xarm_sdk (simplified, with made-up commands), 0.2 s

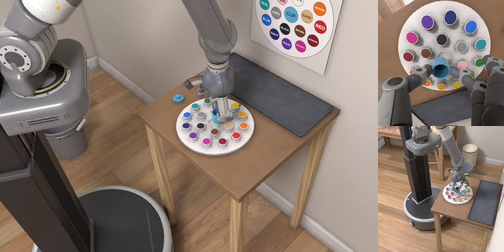R 524 24 880, 0 2 -100, -4 100 2, 34, tips 0 -30 175, 30 95 177, 0 28 177, -30 95 176. Base. Camera 312 -786 1687, 10 69 -72, 98 -21 -7
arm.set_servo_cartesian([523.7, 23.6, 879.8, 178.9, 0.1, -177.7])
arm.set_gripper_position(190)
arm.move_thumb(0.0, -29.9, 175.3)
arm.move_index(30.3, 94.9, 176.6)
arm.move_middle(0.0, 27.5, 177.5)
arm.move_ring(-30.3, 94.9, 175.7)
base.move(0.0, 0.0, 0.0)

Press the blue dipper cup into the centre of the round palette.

arm.set_servo_cartesian([514.9, 34.1, 875.0, 178.8, 0.2, -176.2])
arm.set_gripper_position(109)
arm.move_thumb(0.0, -20.7, 172.6)
arm.move_index(30.3, 95.4, 176.0)
arm.move_middle(0.0, 13.5, 173.5)
arm.move_ring(-30.3, 95.0, 175.6)
base.move(0.1, 0.0, 0.0)
